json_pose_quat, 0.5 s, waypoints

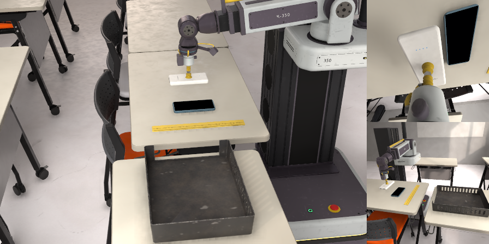R 39 -511 796, 1 0 -100, 100 0 1, 0. Camera 1732 -702 1627, -85 8 -51, 11 99 -2
{"arm": {"position": [0.039, -0.511, 0.796], "rotation": [0.003, 0.707, 0.707, 0.002], "gripper": 0.000}}

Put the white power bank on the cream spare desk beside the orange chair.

{"arm": {"position": [-0.001, -0.503, 0.742], "rotation": [0.001, 0.707, 0.708, 0.001]}}
